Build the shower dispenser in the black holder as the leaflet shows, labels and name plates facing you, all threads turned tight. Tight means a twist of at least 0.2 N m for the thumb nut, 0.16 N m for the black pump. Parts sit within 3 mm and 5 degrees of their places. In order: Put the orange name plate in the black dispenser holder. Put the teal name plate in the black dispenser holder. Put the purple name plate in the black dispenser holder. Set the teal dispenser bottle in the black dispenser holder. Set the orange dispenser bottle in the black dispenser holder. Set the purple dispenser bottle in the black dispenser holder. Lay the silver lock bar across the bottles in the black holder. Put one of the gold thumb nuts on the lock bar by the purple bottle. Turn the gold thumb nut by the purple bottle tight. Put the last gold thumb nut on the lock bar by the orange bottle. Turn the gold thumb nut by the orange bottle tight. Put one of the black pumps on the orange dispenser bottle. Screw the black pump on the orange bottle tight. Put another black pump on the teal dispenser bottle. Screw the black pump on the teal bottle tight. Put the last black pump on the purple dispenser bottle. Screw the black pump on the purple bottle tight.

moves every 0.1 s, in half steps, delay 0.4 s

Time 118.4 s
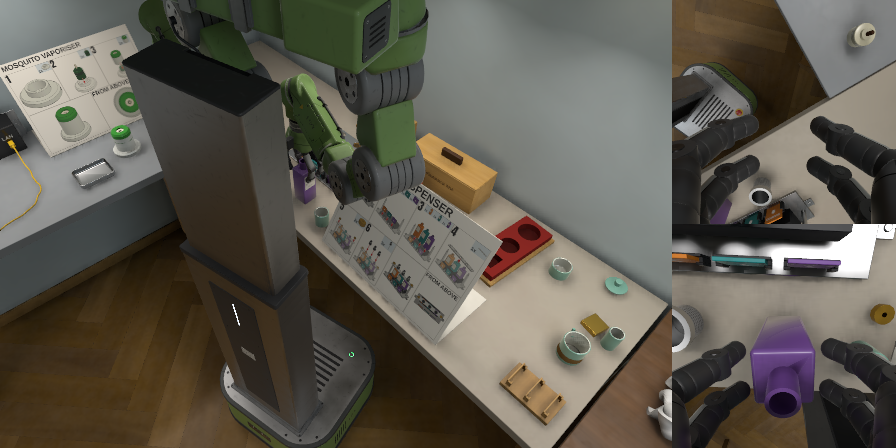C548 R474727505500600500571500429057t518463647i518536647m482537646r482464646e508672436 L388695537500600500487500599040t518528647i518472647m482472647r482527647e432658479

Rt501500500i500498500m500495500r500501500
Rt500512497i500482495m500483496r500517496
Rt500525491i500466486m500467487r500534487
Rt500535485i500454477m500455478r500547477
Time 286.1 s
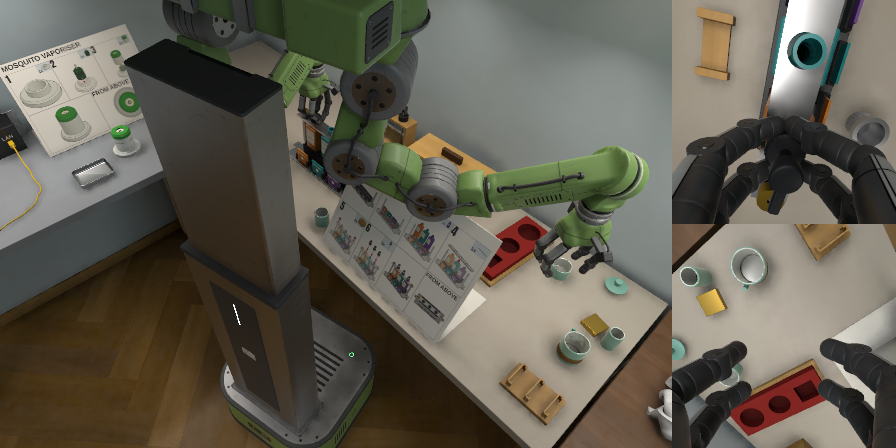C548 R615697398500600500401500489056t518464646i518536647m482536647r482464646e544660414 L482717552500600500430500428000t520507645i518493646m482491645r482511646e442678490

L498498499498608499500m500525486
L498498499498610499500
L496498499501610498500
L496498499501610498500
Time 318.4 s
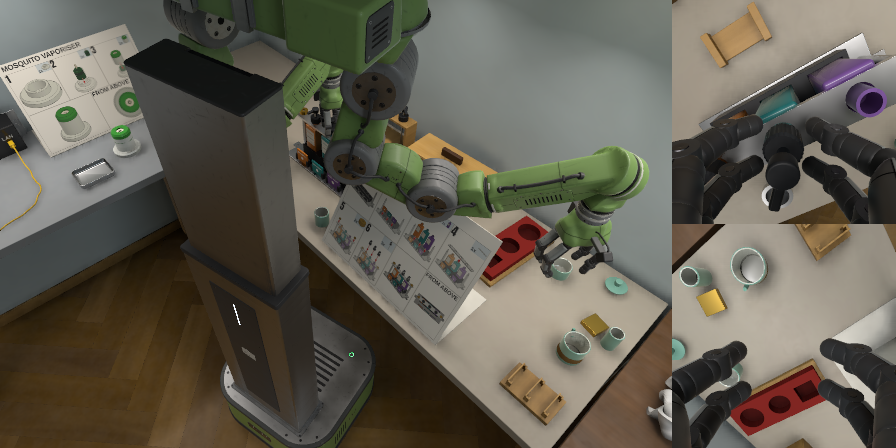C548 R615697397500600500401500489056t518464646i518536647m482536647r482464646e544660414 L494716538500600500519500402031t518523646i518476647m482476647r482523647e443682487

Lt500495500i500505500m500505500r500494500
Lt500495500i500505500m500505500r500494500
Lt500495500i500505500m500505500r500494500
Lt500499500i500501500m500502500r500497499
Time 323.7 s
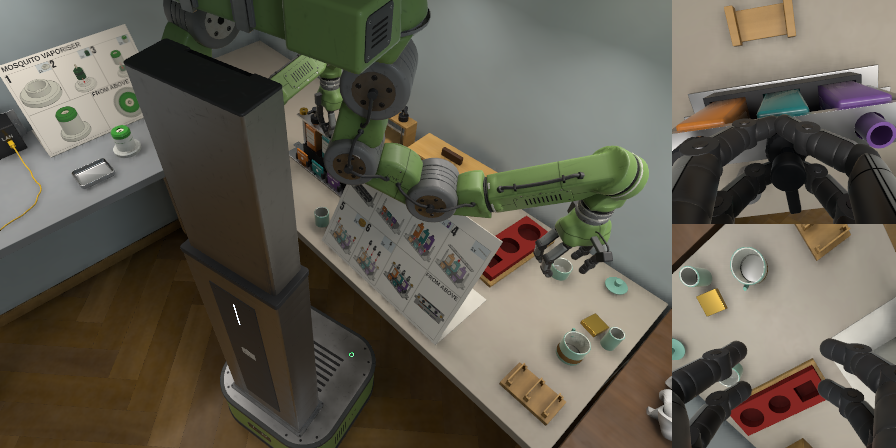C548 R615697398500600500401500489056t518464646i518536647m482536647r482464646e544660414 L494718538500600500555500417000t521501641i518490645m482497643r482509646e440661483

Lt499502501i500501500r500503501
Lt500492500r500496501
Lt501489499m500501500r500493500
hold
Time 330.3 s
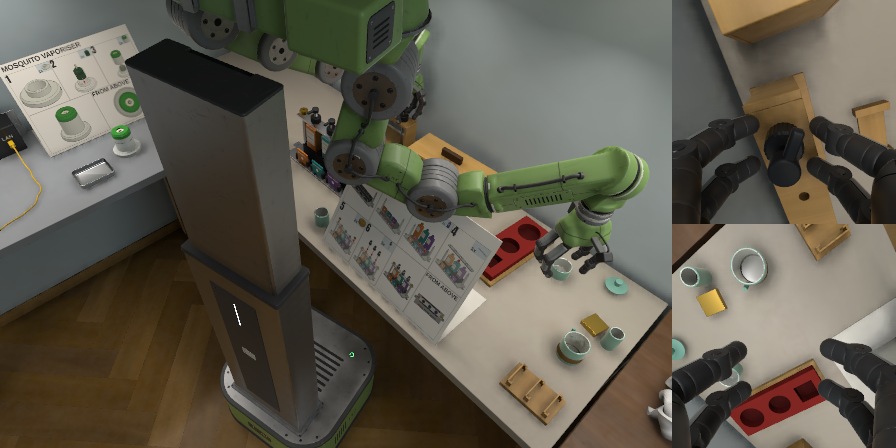C548 R615697397500600500401500489056t518464646i518536647m482536647r482464646e544660414 L551724565500600500408500462038t519527646i518473647m482473646r482527647e489650519

Lt500495500i500505500m500504500r500495500
Lt500495500i500505500m500504500r500495500
Lt500495500i500505500m500504500r500495500
Lt500495500i500505500m500504500r500495500
Lt500495500i500505500m500504500r500495500
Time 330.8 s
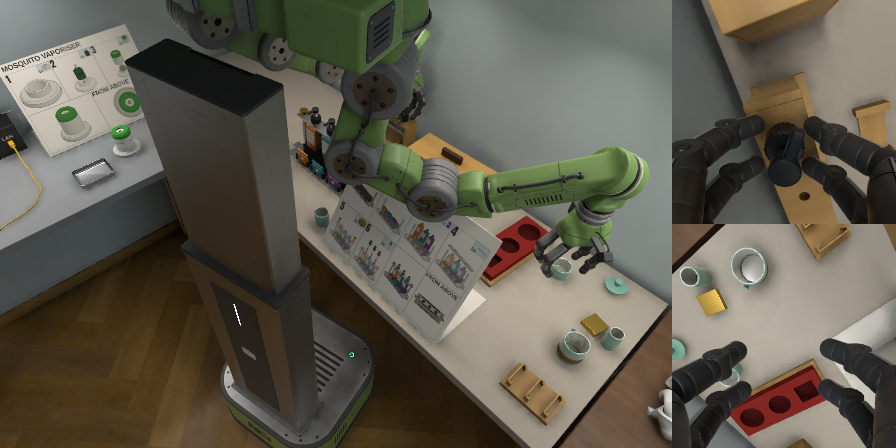C548 R615697397500600500401500489056t518464646i518536647m482536647r482464646e544660414 L551724565500600500407500462028t519522646i518478647m482477646r482523647e489650519

Lt500495500i500505500m500504500r500495500
Lt500495500i500505500m500504500r500495500
Lt500495500i500503500m500504500r500495500
Lt500495500i500500499m500499500r500499500
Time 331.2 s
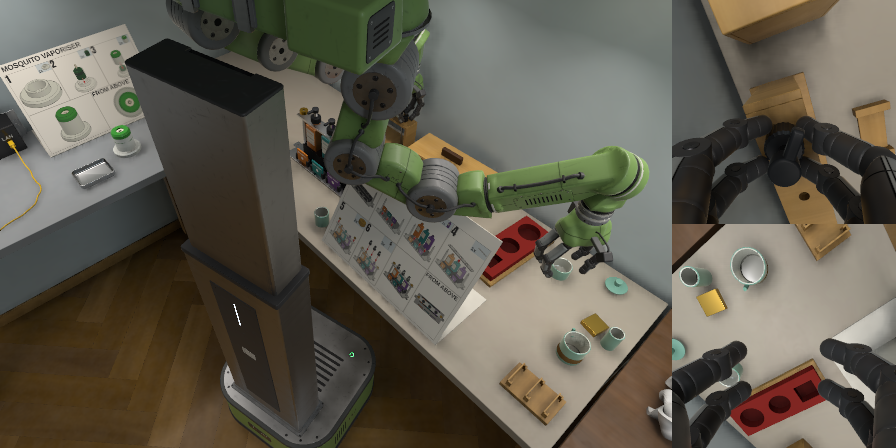C548 R615697397500600500401500489056t518464646i518536647m482536647r482464646e544660414 L551724565500600500407500462016t519516646i518483647m482481646r482517647e489650519

Lt500494499i500500499m500499500r500500499
Lt500498499i500504499m500502499r500497499
Lt500496498i500510497m500509498r500491497
Lt500494497i500513496m500512496r500488496
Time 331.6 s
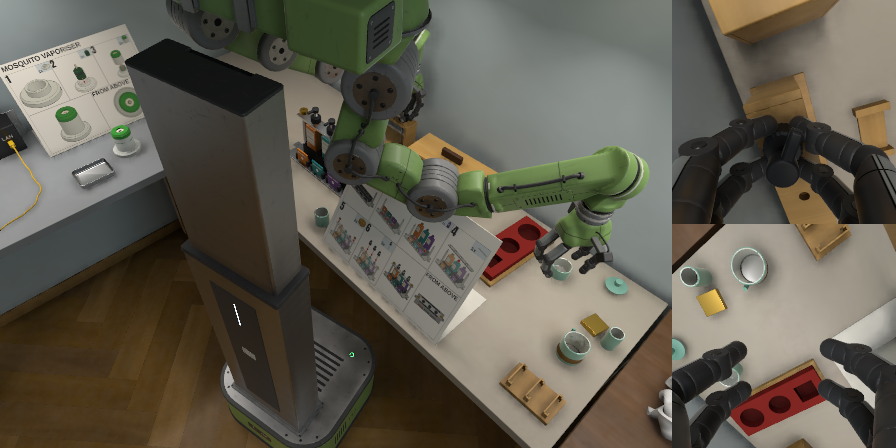C548 R615697397500600500401500489056t518464646i518536647m482536647r482464646e544660414 L551724565500600500408500462008t519511647i518487647m482485647r482513647e489650519

hold
hold
hold
L496476499
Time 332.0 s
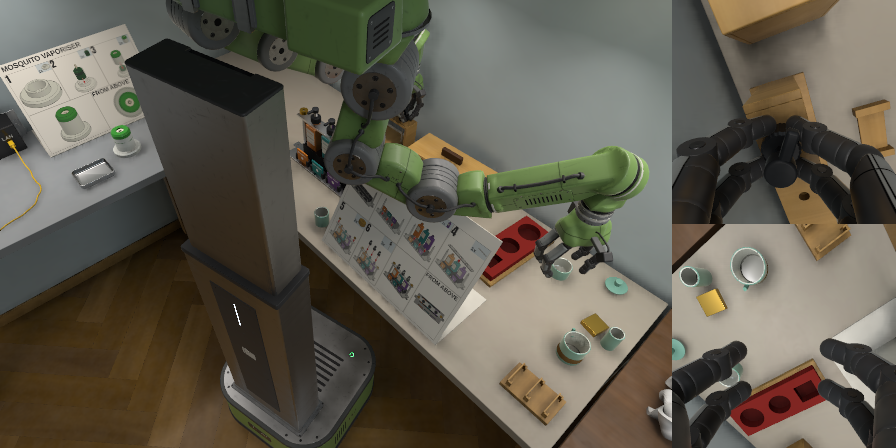C548 R615697397500600500401500489056t518464646i518536647m482536647r482464646e544660414 L551724565500600500407500462006t519509647i518487647m482484647r482512647e489650519

L496452499
L496438499
L496434499t499493497i500511495m500511496r500488495
L496430500t499492496i500513494m500512495r500486494
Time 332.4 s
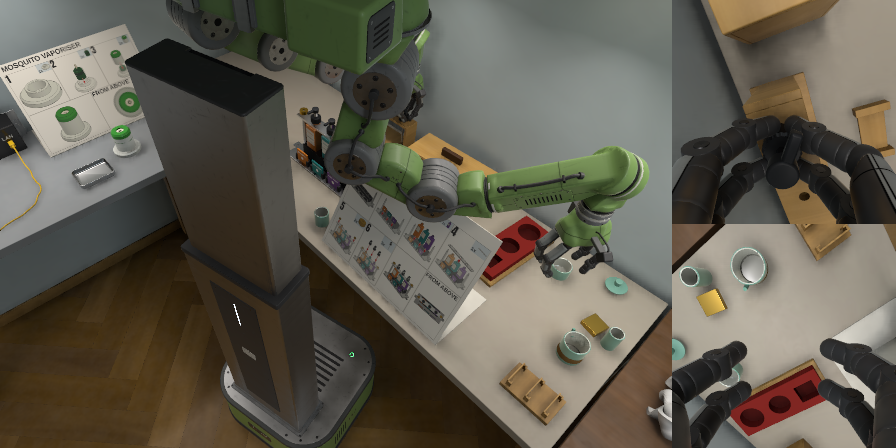C548 R615697397500600500401500489056t518464646i518536647m482536647r482464646e544660414 L551724565500600500407500462002t519507646i518489647m482486646r482511647e489650519

L496430499m500513495
L491432495499508502500
L482436485499518502500
L458446463499532502500
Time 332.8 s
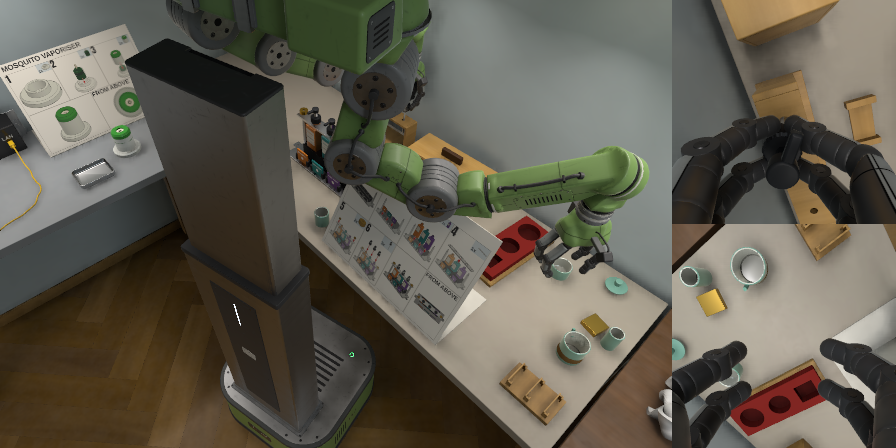C548 R615697397500600500401500489056t518464646i518536647m482536647r482464646e544660414 L551713565500600500408500462002t519507646i518489646m482486646r482511647e488651518

L435460441499544502500
L423472432499548502500
L425478433497546501500
L424484431497544503500
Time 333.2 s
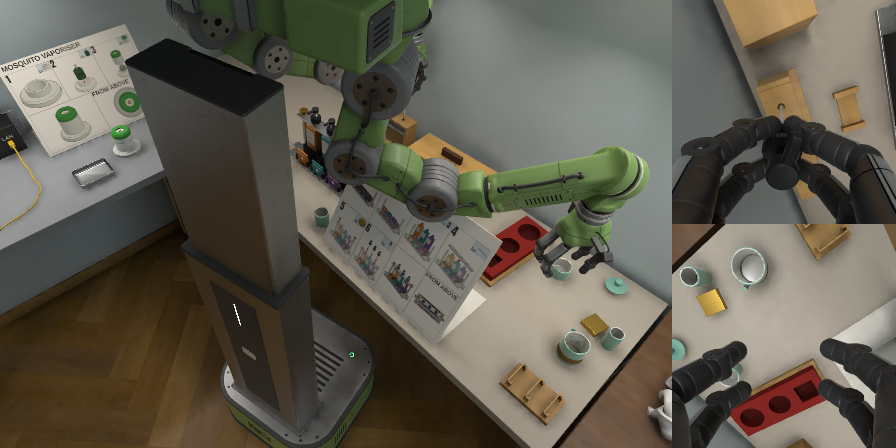C548 R615697398500600500401500489056t518464646i518536647m482536647r482464646e544660414 L549699563500600501405500468001t519507646i518490646m482486646r482511646e488650518

L421486427499546504500
L417484426499548504500
L417484426499548504500
L420486429499546504500
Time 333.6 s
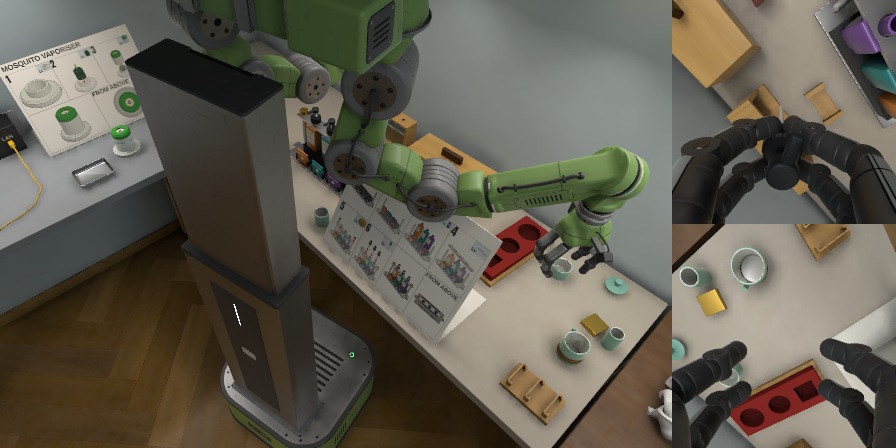C548 R615697397500600500401500489056t518464646i518536647m482536647r482464646e544660414 L535692550501600501400501500001t519507646i518490646m482486646r482511647e476658508

Re500502500 L427488434497544503500e424472446
L444498451497534503500
L466512472499520504500
L483516487
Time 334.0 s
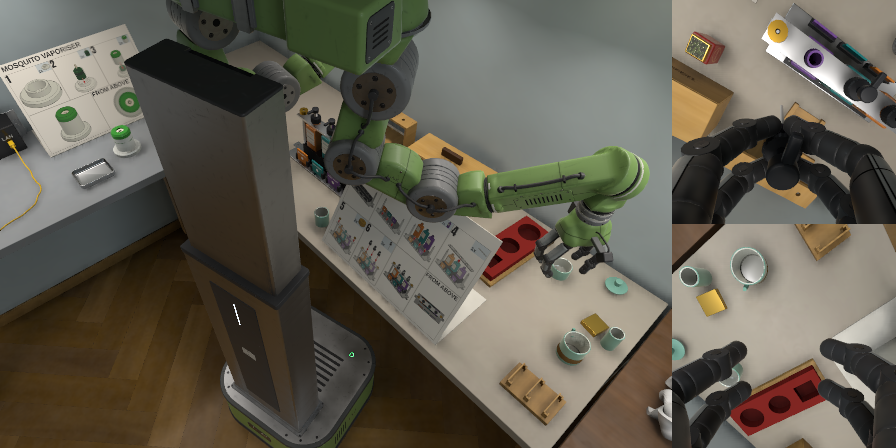C548 R615697397500600500401500489056t518464646i518536647m482536647r482464646e544660414 L518688535501600501406501533001t519507646i518490646m482486646r482511647e458655494

Lt500495498i500510497m500510497r500489496
Lt500496498i500509497m500509497r500490496
hold
Lt499495498
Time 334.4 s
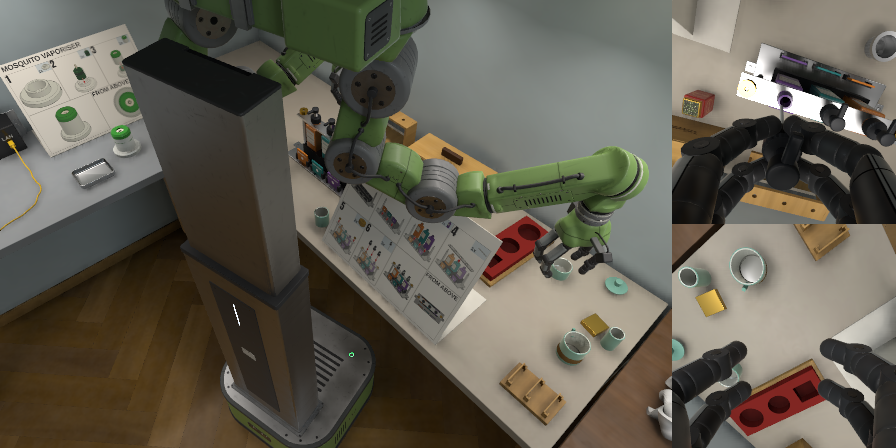C548 R614697397500600500401500489056t518464646i518536647m482536647r482464646e544660414 L507687524501600501416500555001t519507646i518490646m482486646r482511647e446652485

L493506497498500499500i500509496
L490514498498498499500
L494528500
L497544501501498498500
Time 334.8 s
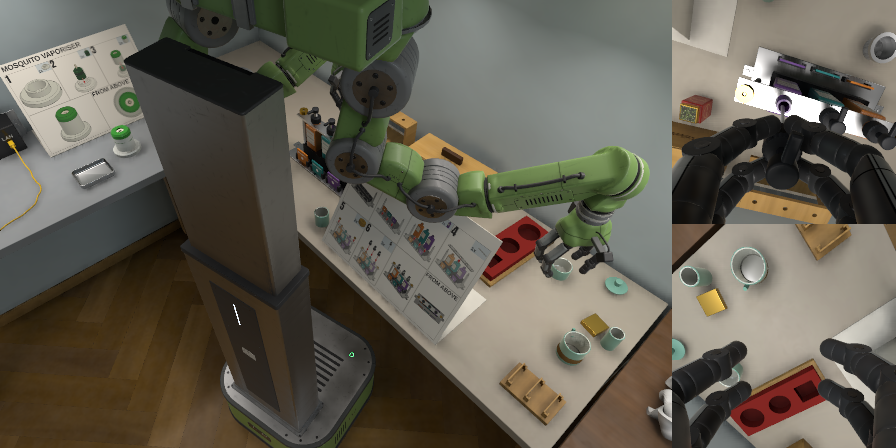C548 R615697398500600500401500489056t518464646i518536647m482536647r482464646e544660414 L506688524500600500417499556002t519507646i518490647m482486646r482511647e446652484

L498554499
L498556499
L498556499
L496556499t500494497i500509496m500510496r500489495
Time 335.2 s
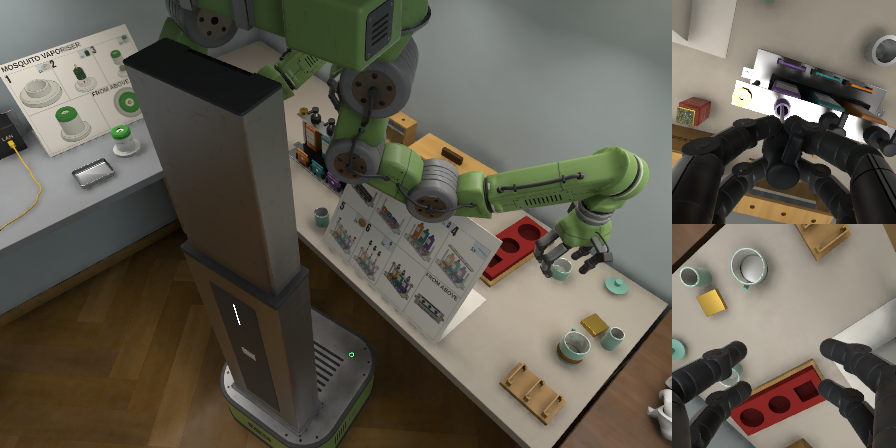C548 R615697397500600500401500489056t518464646i518536647m482536647r482464646e544660414 L505692524500600499416500555001t519507646i518490646m482486646r482511647e445655484

L496550499t500493497i500511496m500511496r500488495
L496540499t500492496i500512495m500513495r500486494
L497522501t499493497i500511495m500512495r500487494
Lt499495498i500508497m500509497r500490496
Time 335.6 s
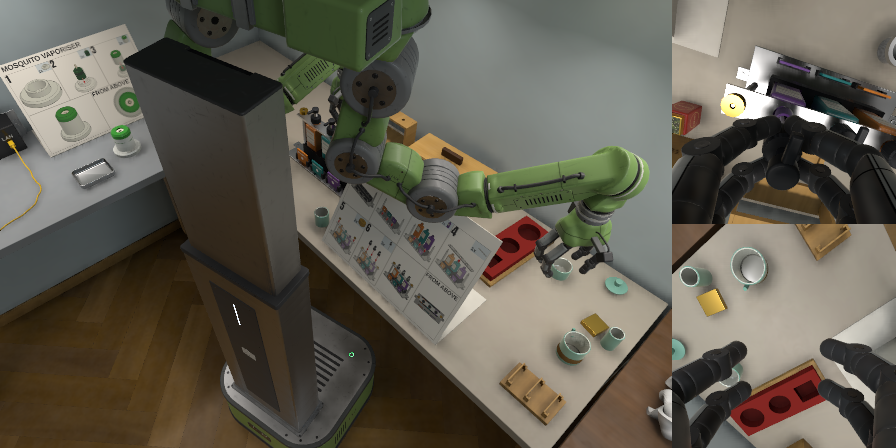C548 R615697398500600500401500489056t518464646i518536647m482536647r482464646e544660414 L506704524500600500416500554001t519507646i518490646m482486646r482511647e444664484

Lt499496498
hold
hold
L496500499
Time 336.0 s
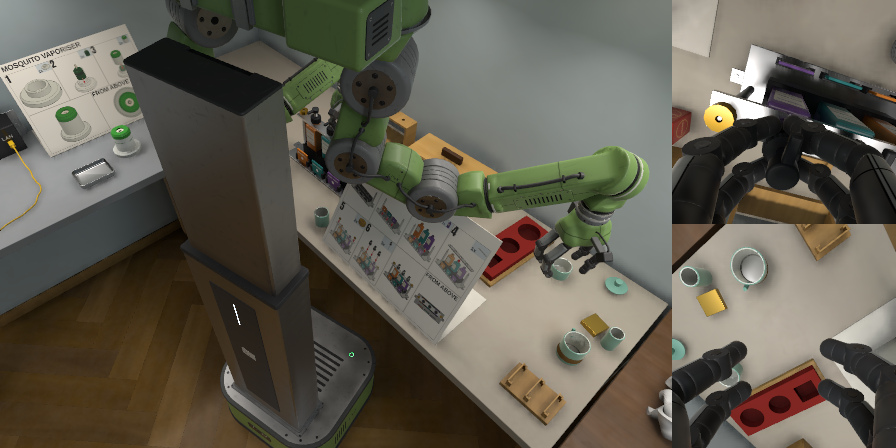C548 R615697397500600500401500489056t518464646i518536647m482536647r482464646e544660414 L506713524500600500416500555000t519506646i518490646m482487646r482511647e443669483

L498504499500498500500
L498504499
L498504499
L496506499
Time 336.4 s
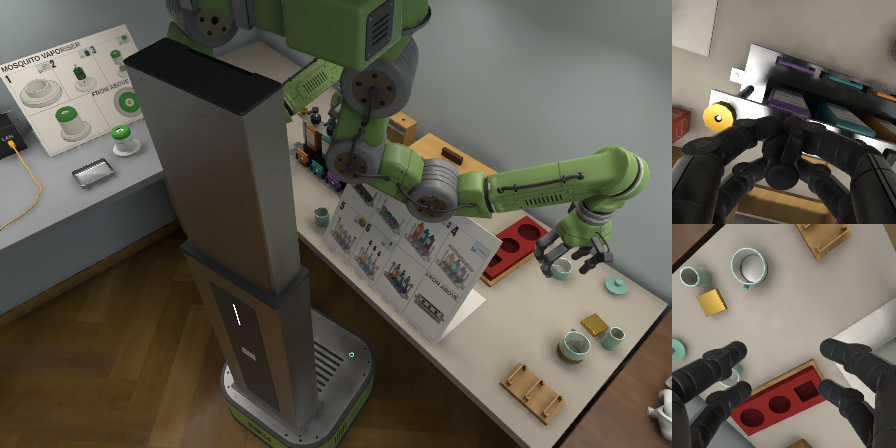C548 R615697397500600500401500489056t518464646i518536647m482536647r482464646e544660414 L506713524500600500416500555001t519507646i518490646m482486647r482511647e443669483

L496508499
L496508499t500494497i500510495m500510495r500489495
Lt500493497i500512495m500511495r500488495
L497506501i500513494m500512495r500488495
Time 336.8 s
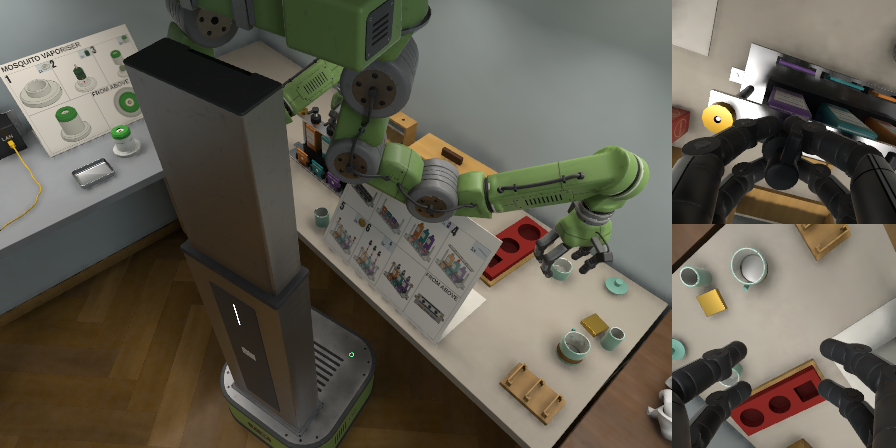C548 R615697397500600500401500489056t518464646i518536647m482536647r482464646e544660414 L506713524500600500416500554001t519507646i518490646m482486646r482511646e443669483

Lt499493497
Le504512501
L496502499
L496496500
L497494501
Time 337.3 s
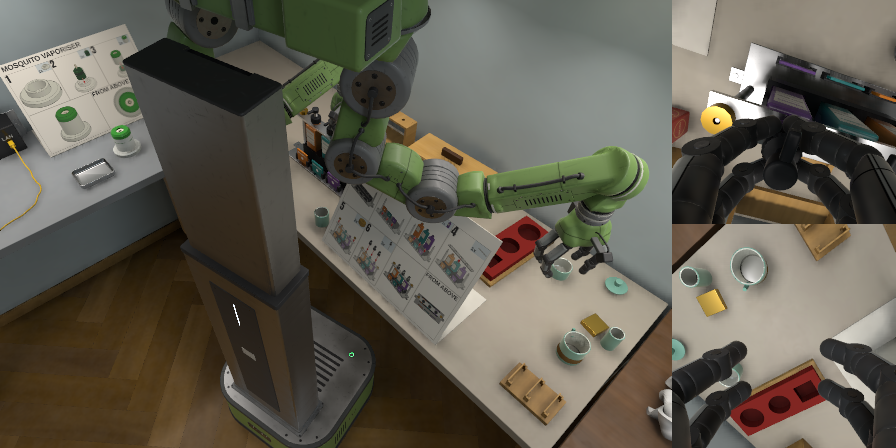C548 R615697397500600500401500489056t518464646i518536647m482536647r482464646e544660414 L506714524501600500416500554000t519506645i518490646m482487645r482510646e443669483

L497494501t499495498i500509496m500508497r500491497
L498496499t499496498i500508497m500507498r500492497
Lr500491497
L498500499
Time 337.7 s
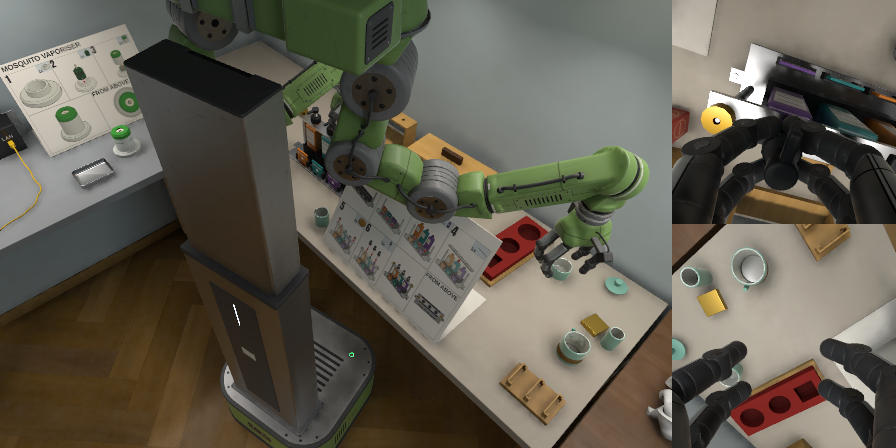C548 R615697397500600500401500489056t518464646i518536647m482536647r482464646e544661414 L506714524500600500416500554000t519506645i518490646m482487645r482510646e443671483

L496504499m500508497
L496506500
L497508501
Lt500495498i500510496m500509497r500490496
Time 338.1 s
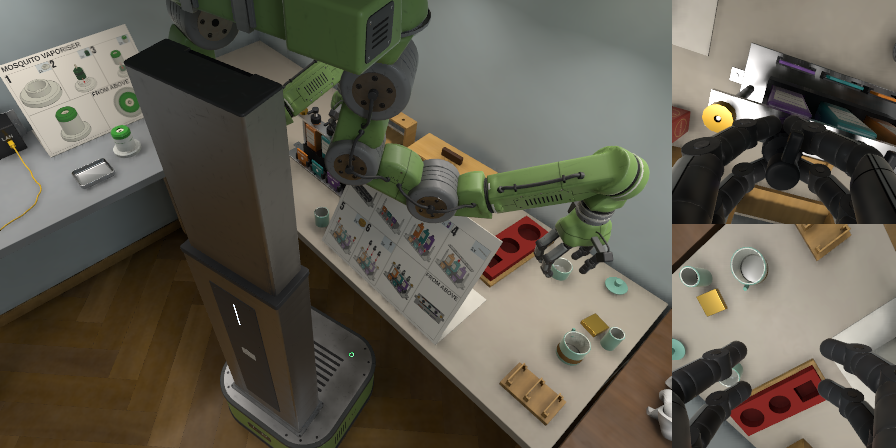C548 R615697397500600500401500489056t518464646i518536647m482536647r482464646e544661414 L506713524500600500416500554001t519507646i518490646m482487646r482510646e443670483

L496504499t500494497i500511495m500510496
Lr500489495
Lt499495498i500509496m500508497r500491496
Li500508497
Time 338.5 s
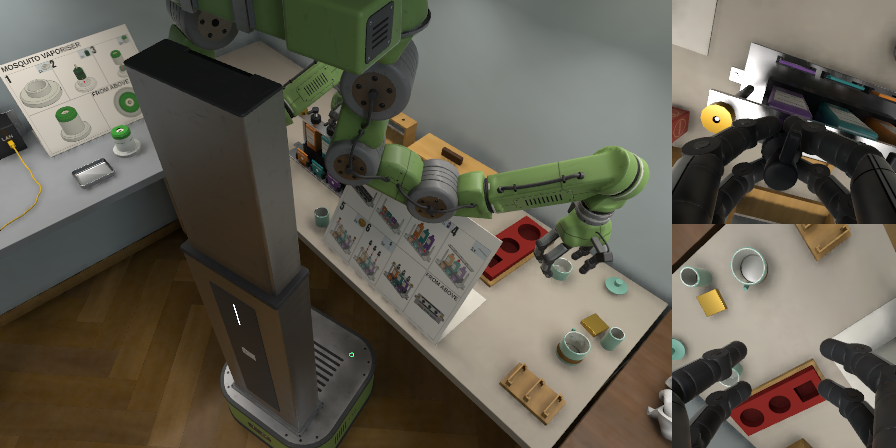C548 R615697397500600500401500489056t518464646i518536647m482536647r482464646e544661414 L506714524500600500416500554001t519507646i518490646m482487646r482510646e443671483

L498502499
L498506499
L496506499
L496502500
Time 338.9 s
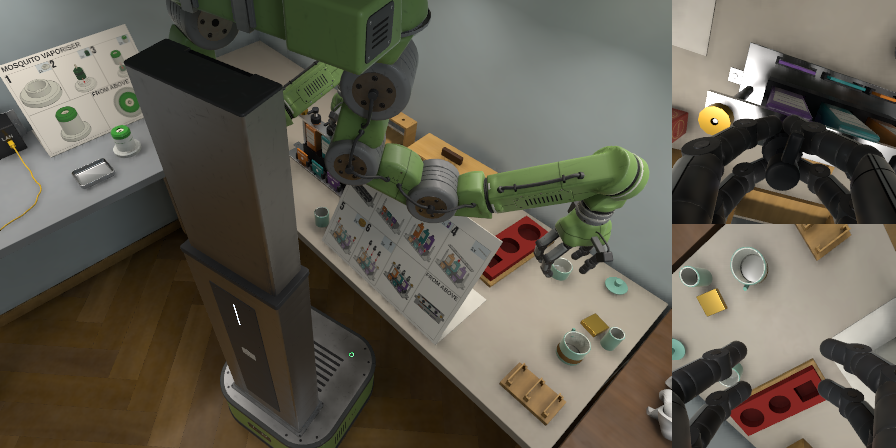C548 R615697398500600500401500489056t518464646i518536647m482536647r482464646e544661414 L506715524500600500416500554000t519506645i518490646m482487646r482510646e443671483

Lt499494498i500510496m500509497r500489496
Lt499493497i500512495m500511496r500488495
Li500513495m500512496r500487495
L496502500500512500500
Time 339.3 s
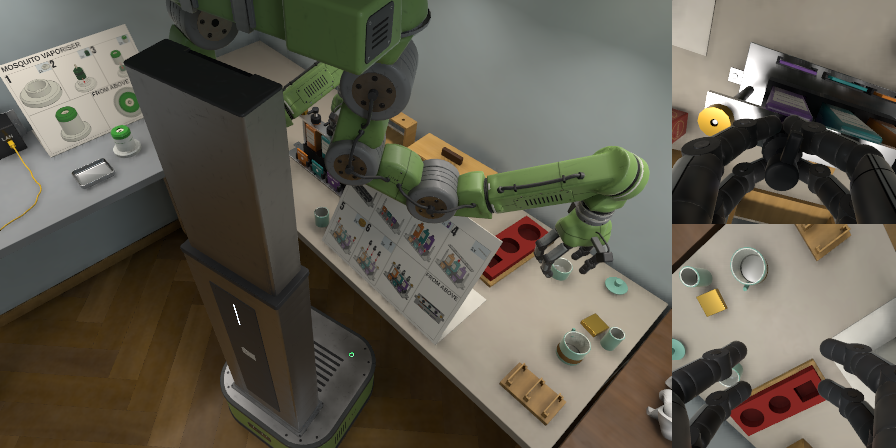C548 R615697397500600500401500489056t518464646i518536647m482536647r482464646e544661414 L506715524500600500416500554001t519507646i518490646m482487646r482510646e443671483

L496502500500530500500
L496502499500558500500
L496502499500588500500
L496502499500604500500
L496502500502610501500
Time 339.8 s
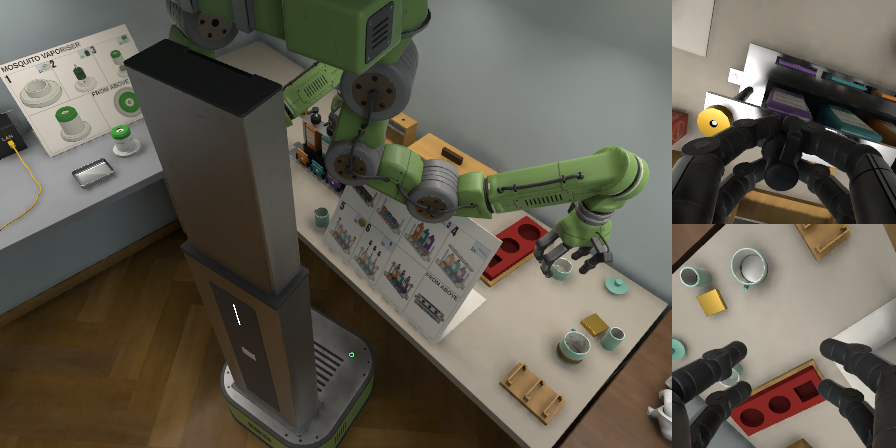C548 R615697397500600500401500489056t518464646i518536647m482536647r482464646e544661414 L506715524500600500418501557000t519506646i518490646m482487646r482510646e443671483

L496502499500610500500
L496502499500610500500
L496502499500608500500
L496502499500608500500
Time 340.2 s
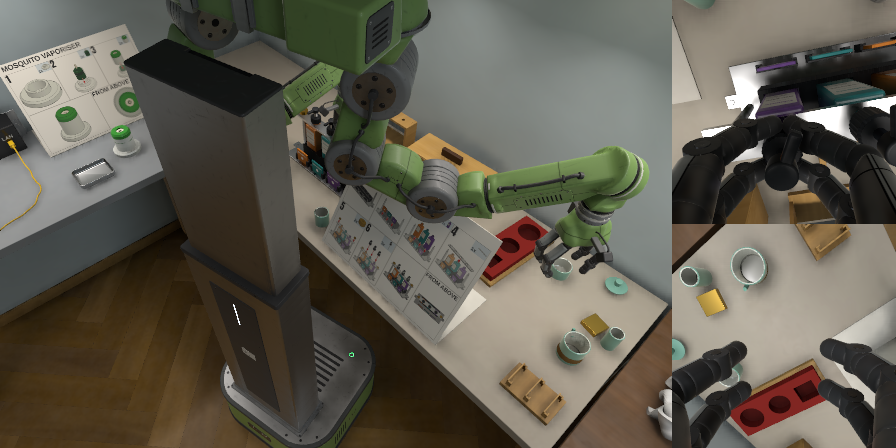C548 R615697397500600500401500489056t518464646i518536647m482536647r482464646e544661414 L506715524500600500461501592000t519506646i518490646m482488646r482510646e443669483

L496502500500610500500
L496502500500610500500
L496502500500608500500
L496502499500608500500
